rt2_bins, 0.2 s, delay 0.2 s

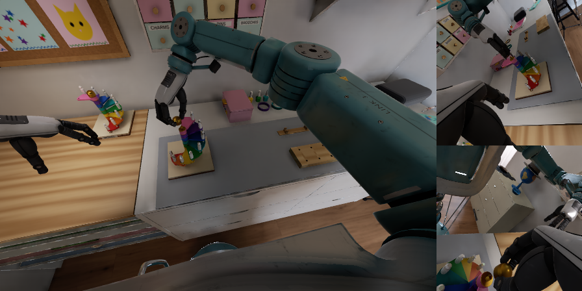R 502 39 224, 1 0 -100, -59 81 0, 20, tips 16 29 124, 24 64 125, 7 64 125. L 416 304 231, 0 0 -100, -58 82 0, 96, tips 15 12 123, 21 -106 124, 4 -106 125. Base. Head -12 52. Camera 131 -16 537, 60 -13 -79, -21 -98 0

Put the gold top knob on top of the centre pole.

0 127 125 124 129 126 128 242 128 128 128 128 128 128 128 128 128 128 128 128 128 128 128 0 128 128 128 128 128 128 128 128 128 128 128 128 128 128
